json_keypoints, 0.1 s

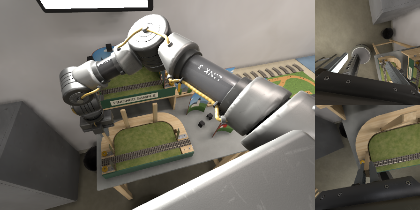R 482 58 190, -1 0 -100, -15 -99 0, 11. L 331 400 498, 0 -1 -100, 82 -57 0, 110. Base. Head -23 52. Camera 119 -29 767, 57 -24 -79, -39 -92 0
{"right": {"points": [483.1, 57.7, 309.6, 484.1, 73.4, 189.6, 479.4, 42.5, 189.6]}, "left": {"points": [330.7, 401.1, 617.5, 384.1, 363.2, 497.8, 277.5, 437.7, 497.3]}, "base": [0.0, 0.0, 0.000], "head": [-0.403, 0.907]}

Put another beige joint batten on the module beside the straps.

{"right": {"points": [483.3, 57.9, 305.4, 483.4, 68.1, 185.4, 480.4, 48.3, 185.4]}, "left": {"points": [330.5, 401.1, 617.5, 384.0, 363.2, 497.8, 277.4, 437.7, 497.2]}, "head": [-0.401, 0.907]}
